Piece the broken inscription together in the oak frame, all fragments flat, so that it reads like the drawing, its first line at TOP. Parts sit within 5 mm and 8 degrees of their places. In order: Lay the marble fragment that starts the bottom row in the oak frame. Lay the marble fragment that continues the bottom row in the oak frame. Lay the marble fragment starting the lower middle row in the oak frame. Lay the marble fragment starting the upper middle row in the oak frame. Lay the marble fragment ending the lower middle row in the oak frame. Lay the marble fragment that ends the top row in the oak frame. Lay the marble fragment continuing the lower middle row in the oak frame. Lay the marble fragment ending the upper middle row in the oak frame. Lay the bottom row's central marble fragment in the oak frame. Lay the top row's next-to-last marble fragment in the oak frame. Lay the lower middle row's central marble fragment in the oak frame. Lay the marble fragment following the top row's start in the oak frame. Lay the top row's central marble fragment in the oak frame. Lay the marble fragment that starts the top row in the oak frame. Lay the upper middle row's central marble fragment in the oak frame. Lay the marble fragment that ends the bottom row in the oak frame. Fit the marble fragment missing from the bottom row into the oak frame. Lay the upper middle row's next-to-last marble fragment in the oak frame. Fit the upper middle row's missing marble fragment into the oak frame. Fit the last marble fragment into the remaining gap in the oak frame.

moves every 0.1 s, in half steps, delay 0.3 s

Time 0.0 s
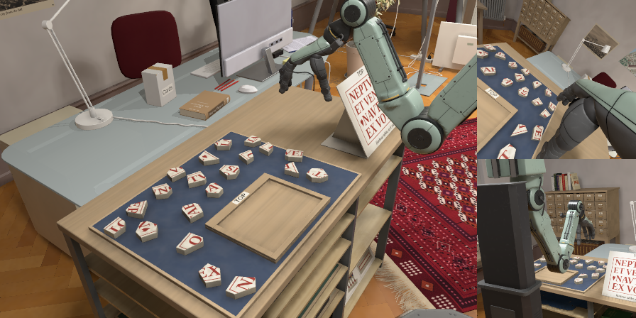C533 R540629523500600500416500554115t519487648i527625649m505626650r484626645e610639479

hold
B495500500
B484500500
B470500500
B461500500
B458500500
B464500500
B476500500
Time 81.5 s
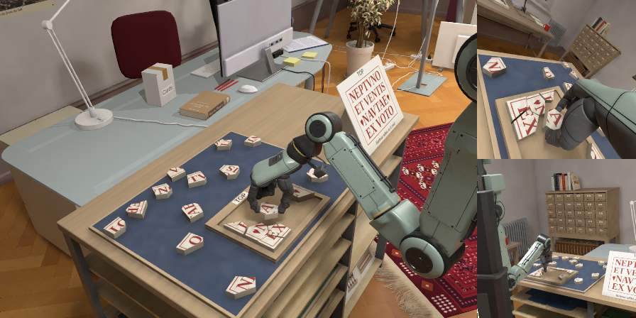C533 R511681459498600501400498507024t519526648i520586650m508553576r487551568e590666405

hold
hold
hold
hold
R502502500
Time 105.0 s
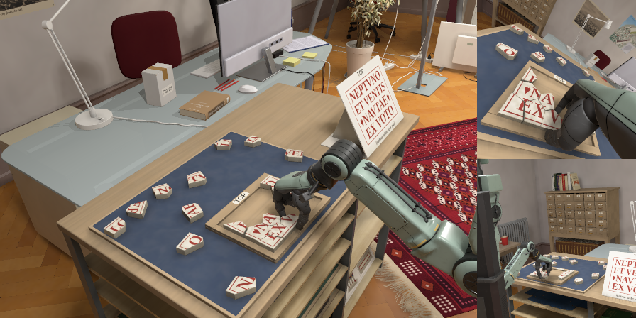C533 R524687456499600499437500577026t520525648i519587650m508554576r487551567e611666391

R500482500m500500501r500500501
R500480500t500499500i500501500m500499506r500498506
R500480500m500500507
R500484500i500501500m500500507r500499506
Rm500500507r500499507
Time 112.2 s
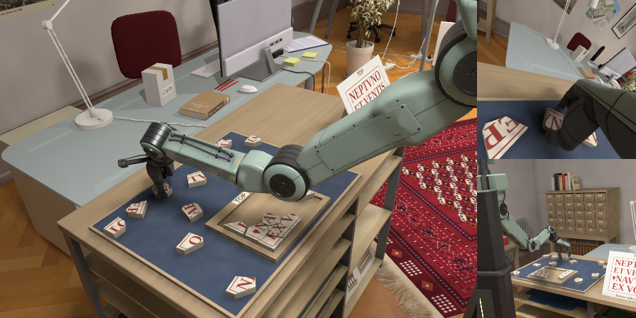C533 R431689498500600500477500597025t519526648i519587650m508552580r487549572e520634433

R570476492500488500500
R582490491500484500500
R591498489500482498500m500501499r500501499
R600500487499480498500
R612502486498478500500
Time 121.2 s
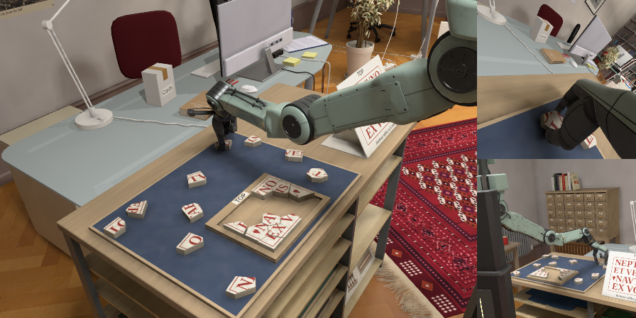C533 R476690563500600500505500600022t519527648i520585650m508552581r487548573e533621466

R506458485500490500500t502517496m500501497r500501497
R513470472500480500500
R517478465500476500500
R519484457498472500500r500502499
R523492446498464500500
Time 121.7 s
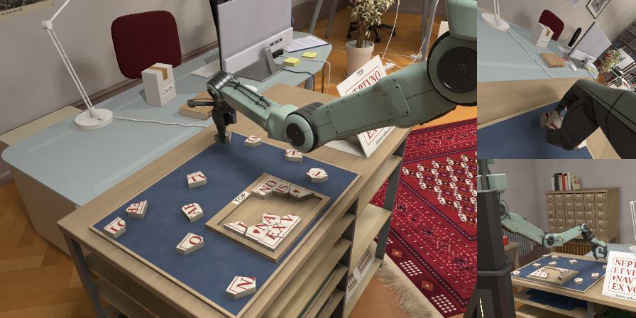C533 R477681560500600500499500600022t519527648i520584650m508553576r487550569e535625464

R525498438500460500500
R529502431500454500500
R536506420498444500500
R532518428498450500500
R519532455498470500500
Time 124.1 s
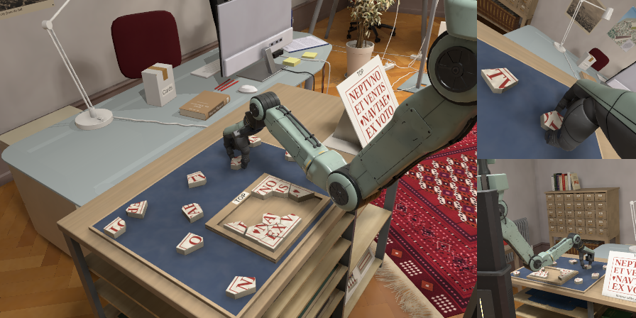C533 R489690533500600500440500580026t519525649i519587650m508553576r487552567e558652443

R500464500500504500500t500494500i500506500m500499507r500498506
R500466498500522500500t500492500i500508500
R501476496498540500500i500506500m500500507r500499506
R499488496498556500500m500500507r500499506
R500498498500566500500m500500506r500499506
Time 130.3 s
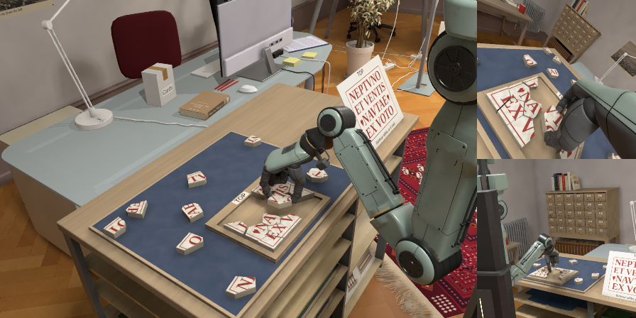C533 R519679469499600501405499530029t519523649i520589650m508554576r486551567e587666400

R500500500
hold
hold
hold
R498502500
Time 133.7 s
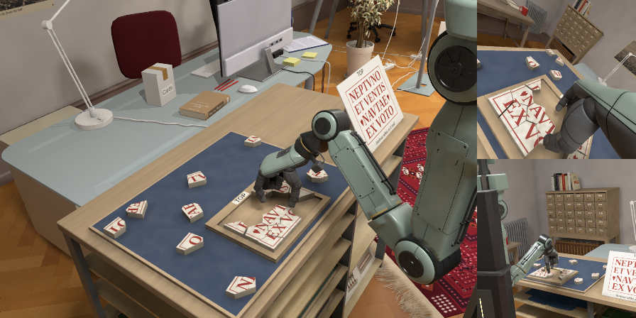C533 R513680468499600499405500533037t519517649i519595650m508551585r486550575e586666402

R371500514502546500500m500500501
R363500514501548502500
R360500515501548502500
R371500514502546500500
R386498511502542500500
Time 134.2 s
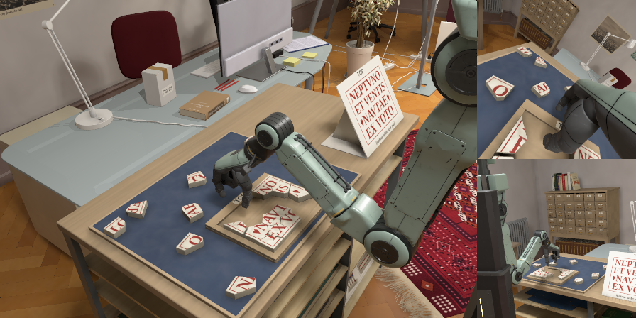C533 R483679471500600499425501566038t519517649i519595650m508552589r487549579e570664413

R396498512502538500500
R409500511502534500500
R420500509501528502500
R424502508501526502500
R430500510502526500500
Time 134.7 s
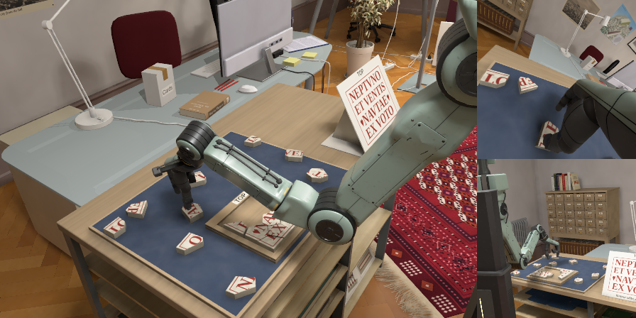C533 R449679475500600499458501591038t519517649i519595650m508552590r487549580e540652420

R440500508502522500500
R447502508500518500500
R449502506500518500500
R455502506501516502500
R466510504501512502500
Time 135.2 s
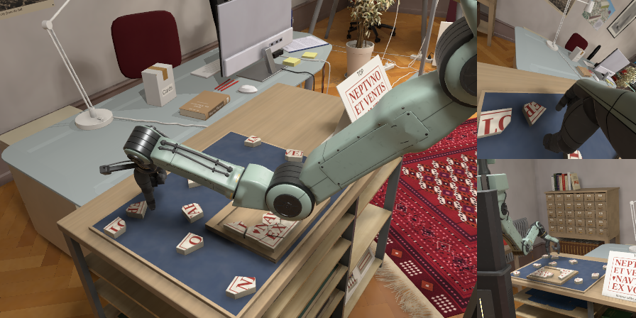C533 R428679477500600500482500598038t519517649i519595650m508552590r487549580e519637422

R479512503500508500500
R491508502500504500500
hold
R502504500
hold
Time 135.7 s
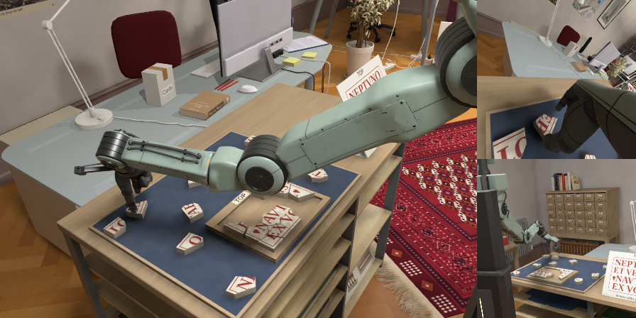C533 R418681478501600500495500600038t519517649i519595650m508552590r487549580e506621424

hold
hold
hold
R500508500
R500518498
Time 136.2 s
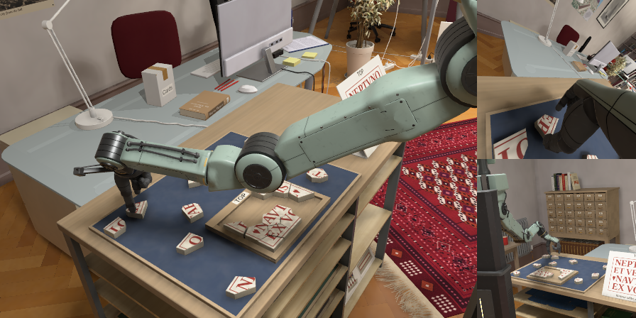C533 R417682478500600500496500600038t519517649i519595650m508552590r487549580e506621424

R500524500
R500528500t500502500i500498500
R500524500
R500518500t501507499i501493499m500500498r500500498
R500510500t500502500i500497500m500501500r500499500
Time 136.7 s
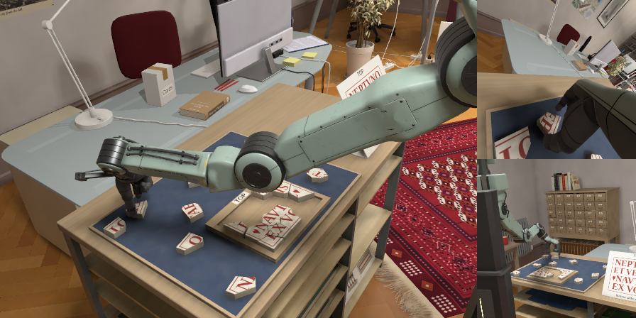C533 R417686478500600500496500600038t519517649i519595650m508552590r487549580e505621424

R500506500t500504500i500495500m500500501
Rt500506500i500494500m500500501r500500501
Rt500509500i500495500
Rt500499500i500499500
Rt501504500i501493499m500500499r500500499
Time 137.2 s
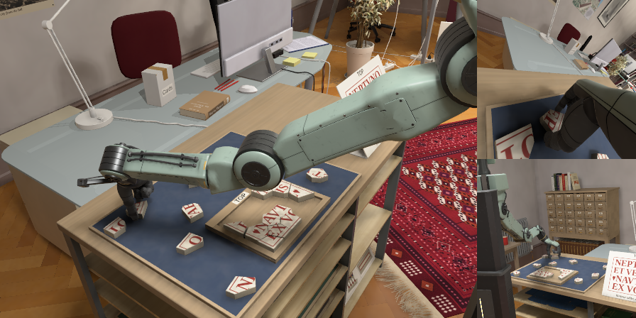C533 R418690478500600500496500600030t519522648i520590650m508553590r487548579e505620424

Rt501510498i502485497m500500496r500500496
Rt501517497i502482496
Rm500500496r500500496
Rt501518496i502482496m500500496r500500497
Rm500500496r500500497
R500490500m500500496r500500497e500492500
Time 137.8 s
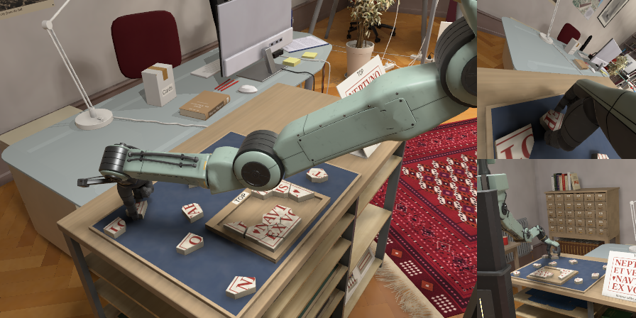C533 R417690478500600500496500600026t520524649i520586650m508552586r487549576e505620424

R500474500m500500496r500501497e500476500
R500458500e500464500
R500448500m500500497r500501497e502462500
R500452500e502464500
R500462500m500501497r499501498e500464500
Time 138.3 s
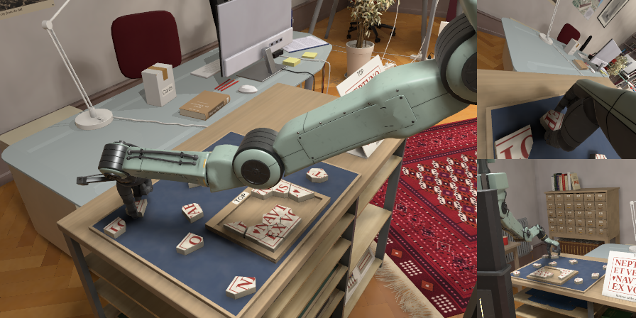C533 R417688478500600500496500600025t520525648i520586650m508553580r487549572e505618424

R502466500e500464500
R500462500r499502499e500462500
R500466500e500460500
R500480498e498464500
hold
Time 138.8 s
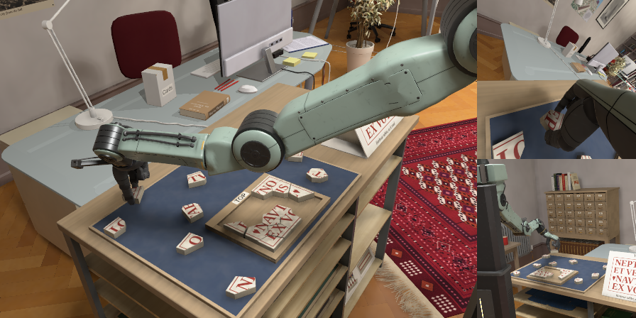C533 R417676478500600500496500600026t520525648i520586650m508553576r486550568e505608424

R500500500
hold
hold
hold
B495500500
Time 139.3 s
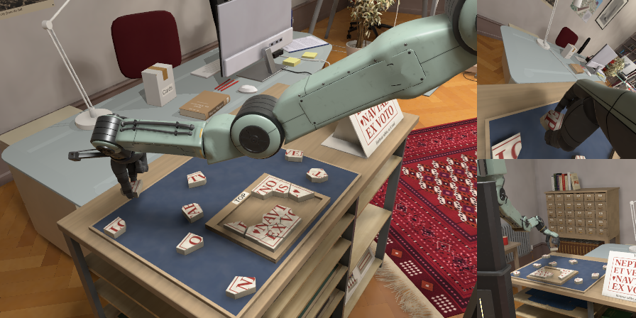C533 R417671478500600500496500600026t520525648i520586650m508554576r486552568e505601424

B485500500
B477500500
B477500500
B486500500
hold
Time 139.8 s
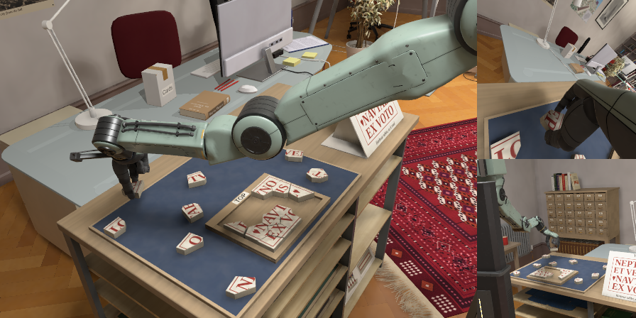C533 R419672477501600500496500600026t520525648i520586650m508554576r486552568e507601423

hold
hold
hold
hold
hold
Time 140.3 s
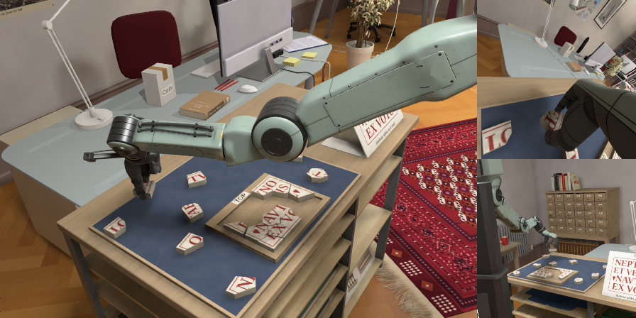C533 R426671475500600500496500600026t520525648i520586650m508554576r486552568e514601421

hold
hold
R500498500500496500500
R508492500500492500500
R517494498500482500500
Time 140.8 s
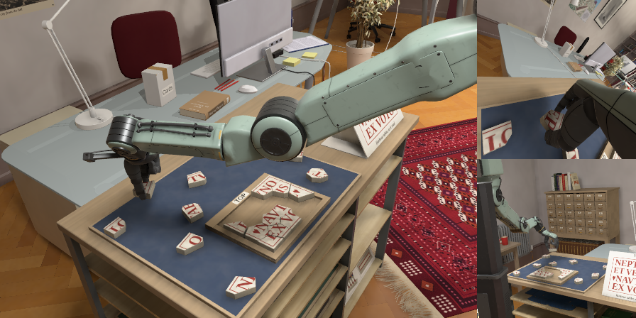C533 R426671475500600500496500600026t520525648i520586650m508554576r486552568e514601421

R523498499500474500500
R527504498500470500500
R532504497500464500500
R538502497500458500500
R544500498500456500500
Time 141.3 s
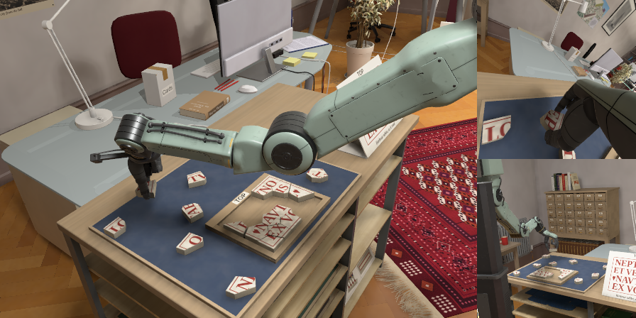C533 R429670475500600500483500599026t520525648i520586650m508554576r486552568e521610421

R546502497500452500500
R548504497500448500500
R550506498498444500500
R550506496498442500500
R552506496500440500500
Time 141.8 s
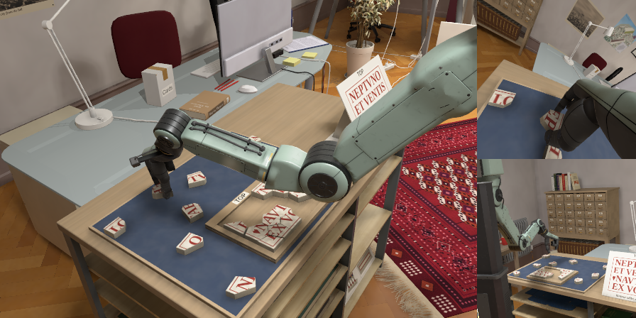C533 R440671474500600501445499584026t520525648i520586650m508554576r486552568e539627420

R554508497500440500500
R554508497498442500500
R552508498498440500500
R554508499498438500500
R556508497499438498500
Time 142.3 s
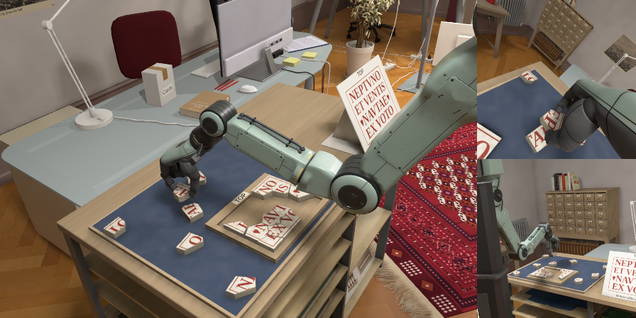C533 R454673473500600501409499542026t519525648i520586650m508554576r486552568e556636422

R559508496499436498500
R561508496497432497500
R563508497497428497500
R567508496499424498500
R567508496499426498500
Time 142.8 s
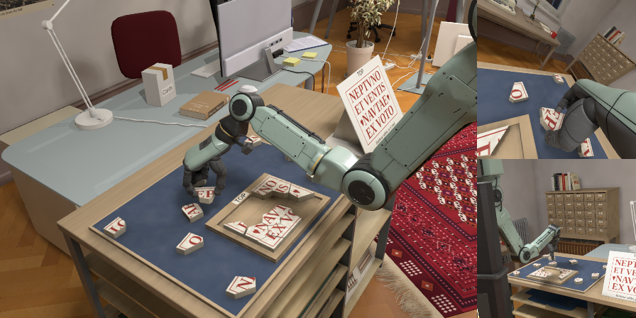C533 R469675472499600502401499484026t520525648i520586650m508554576r486552568e563637427

R559510496497434497500
R544514498497450495500
R527522498499470496500
R513520499499484498500
R506514499
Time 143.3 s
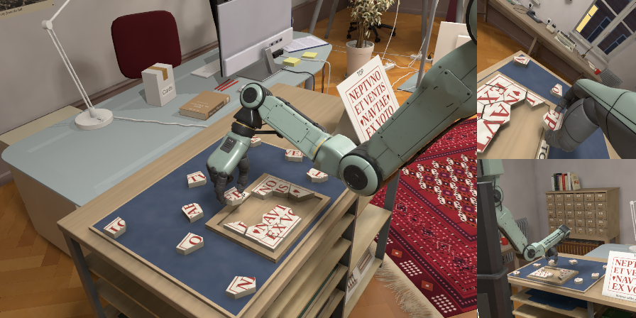C533 R487677471498600501433499425026t519525648i520586650m508554576r486552568e562634435

hold
R500502500500500498500
R500500500
hold
hold
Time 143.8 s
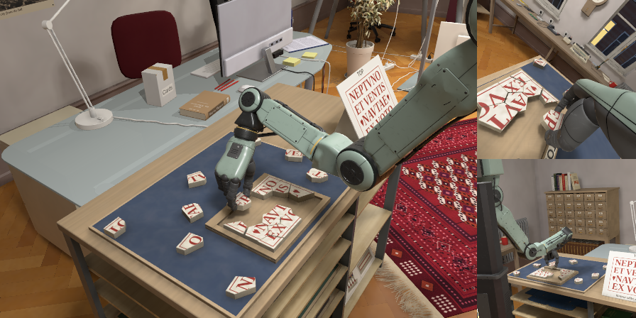C533 R491682471499600500446499416026t520525648i520586650m508554576r486552568e561633437

hold
R503500497
R507502496499500498500
R505504497
R502504500
R500508500
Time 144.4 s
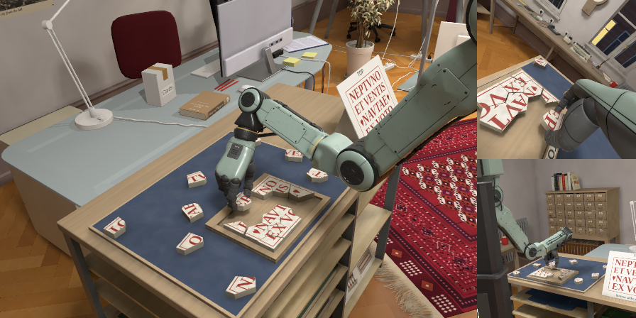C533 R491682471500600500446500416026t520525648i520586650m508554576r486552568e561633436

R500514500
R500516500
R500514500
R498512501
R498510501
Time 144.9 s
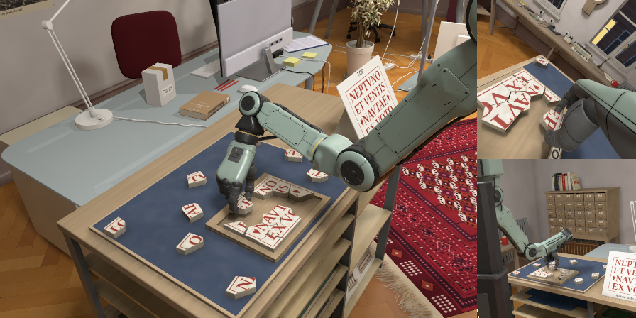C533 R492685471501600499446500416026t520525648i520586650m508554576r486552568e561633436

R498506501
R500504500
hold
hold
hold
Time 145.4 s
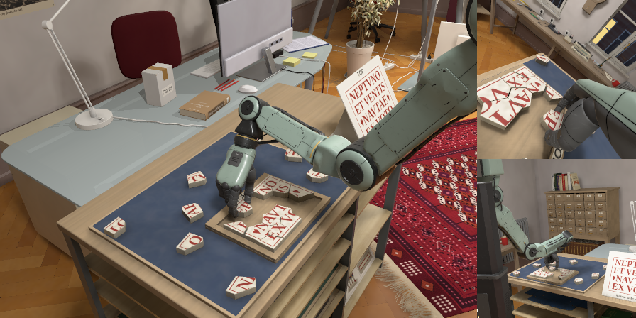C533 R491688471501600499446500416026t520525648i520586650m508554576r486552568e561633436

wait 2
R500500500t500509499i501491499
R500502500t501500500i500499500
Rt500499500i500501500
hold
Rt500499500i500501500
hold
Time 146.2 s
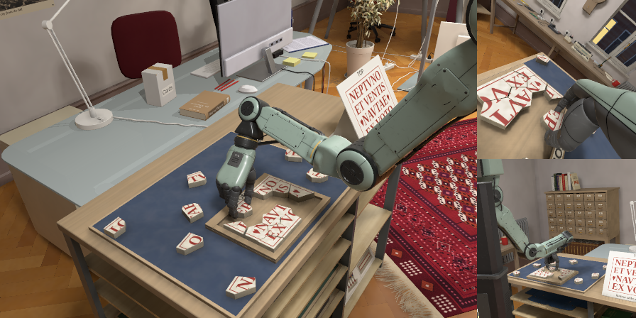C533 R491688471501600499446500416028t520523648i520587650m508554576r486552568e561633436

R500494500t500498500i500502500
R500488500t500499500i500501500
R498474500500502500500t500496500i500505500m500500502r500499502
R497464503500506500500t500495500i500506500m500499507r500498506
R488466514500520500500r501497508
R480474524500538500500m500500507r501498508
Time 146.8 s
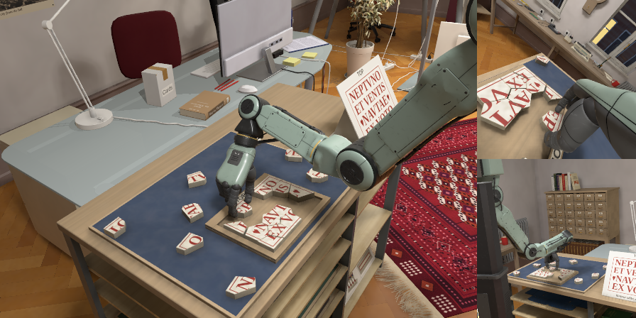C533 R491686471501600499446500416031t520521648i519590650m508554576r486552568e561633437

R468486538500558500500m500500507r500499506
R459496550500574500500m500500506
R453500557500582500500m500500504r500500502
R451500558502584500500
R454500555504582501500m500500501
